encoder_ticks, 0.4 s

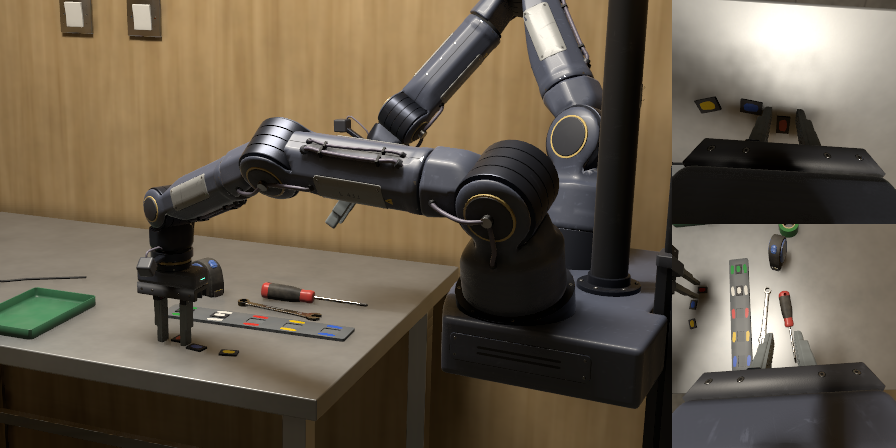R joints 22 34 25 119 76 -24 79, 514 -202 172, 54 7 -84, 13 -99 0, 29. L joints -2 88 17 32 139 -67 115, 667 89 13, 0 0 -100, 100 5 0, 34. Torso joints 507. Camera -385 1531 665, 45 -86 -25, -89 -46 1
2302,2434,2333,3399,2911,1772,2947,29,2027,3054,2242,2413,3628,1286,3354,34,507

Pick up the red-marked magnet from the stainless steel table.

2302,2434,2333,3399,2911,1772,2947,29,2026,3055,2243,2410,3628,1283,3353,2,507
